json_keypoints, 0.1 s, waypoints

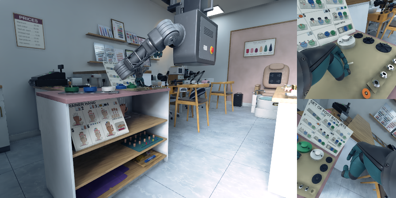R 544 -333 1102, 1 0 -100, 100 -1 1, 11, tips 17 29 107, 17 65 108, 7 44 74, -10 40 66. L 539 -101 816, -13 -41 -90, -95 30 0, 0, tips 18 -37 106, 19 -53 107, 7 -44 67, -10 -42 59. Base. Camera -438 948 916, 65 -75 -15, -76 -65 0
{"right": {"points": [543.3, -332.6, 1222.3, 528.8, -332.4, 1102.2, 559.4, -332.7, 1102.4], "thumb": [17.1, 28.9, 107.0], "index": [17.4, 65.1, 108.0], "middle": [6.6, 43.9, 73.9], "ring": [-9.9, 40.2, 65.9]}, "left": {"points": [554.9, -51.6, 924.6, 529.9, -97.7, 816.2, 549.0, -103.8, 816.2], "thumb": [17.9, -36.6, 105.7], "index": [19.0, -53.0, 107.4], "middle": [6.7, -43.9, 66.9], "ring": [-10.0, -41.9, 59.2]}, "base": [0.0, 0.0, 0.000]}

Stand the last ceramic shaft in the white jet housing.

{"right": {"points": [543.3, -331.6, 1221.4, 528.2, -331.5, 1101.3, 559.8, -331.8, 1101.5], "thumb": [17.2, 28.3, 106.8], "index": [17.9, 64.9, 108.2], "middle": [6.5, 43.5, 73.5], "ring": [-9.9, 40.6, 64.4]}, "left": {"points": [554.9, -51.5, 932.1, 529.9, -97.7, 823.8, 548.9, -103.8, 823.8], "thumb": [17.9, -38.3, 104.9], "index": [19.3, -51.6, 106.6], "middle": [6.6, -43.8, 67.3], "ring": [-9.9, -40.7, 60.1]}, "base": [0.4, 0.0, 0.000]}
